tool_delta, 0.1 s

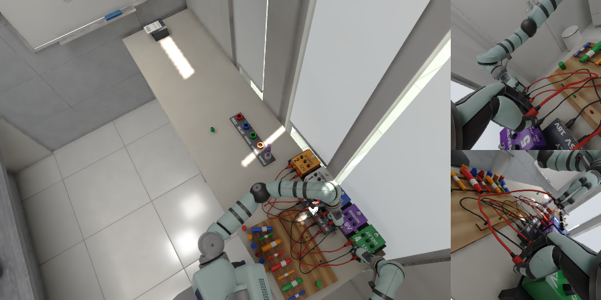R 464 1410 118, -1 100 0, -53 -1 85, 7, tips 15 29 105, 18 48 105, 2 48 105. L 356 1313 249, 0 100 0, -54 0 84, 9, tips 13 -27 104, 18 -48 105, 3 -49 105. Base. Camera 1509, -8 90 42, 100 8 0

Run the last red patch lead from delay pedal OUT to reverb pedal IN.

R496499501500500501493t502539475i498473484m501487493 L499500501500500500491t502482494i499512495m501505498 B500500500
